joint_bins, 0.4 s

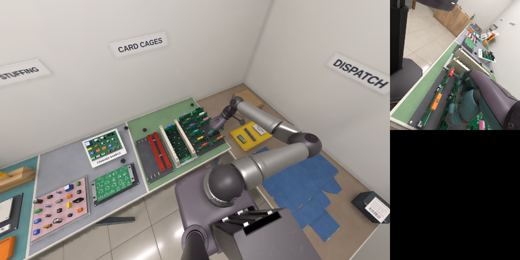R joints 88 90 81 102 -53 78 -91, 381 -147 109, 1 2 -100, -14 99 2, 29, tips 16 16 107, 16 78 107, 6 44 74, -10 40 66, -21 39 60. Torso joints 808. Base. Camera 7 127 825, 52 -19 -84, -34 -94 0

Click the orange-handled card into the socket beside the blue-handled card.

132 134 121 125 122 128 120 79 128 128 128 128 128 128 128 128 128 128 128 128 128 128 128 128 128 128 128
